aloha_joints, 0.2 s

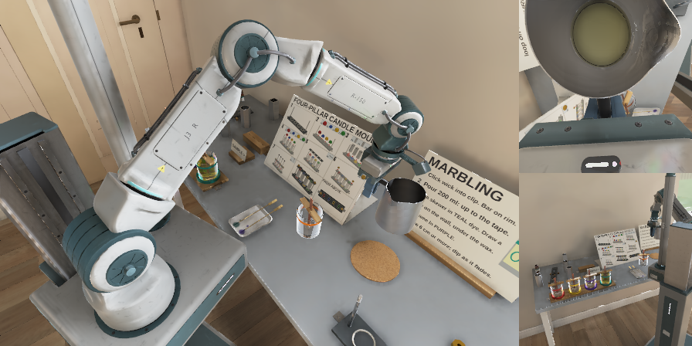R joints -80 47 -34 82 32 62 -127, 347 517 237, -7 2 -100, -25 -97 0, 14. Torso joints 604. Base. Camera 441 -100 784, -44 62 -65, 82 57 -2
[-1.398, 0.828, -0.590, 1.424, 0.564, 1.087, -2.216, 0.13, 0.604, 0.000, 0.000, 0.000]

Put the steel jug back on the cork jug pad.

[-1.395, 0.865, -0.562, 1.447, 0.575, 1.023, -2.220, 0.00, 0.604, 0.000, 0.000, 0.000]
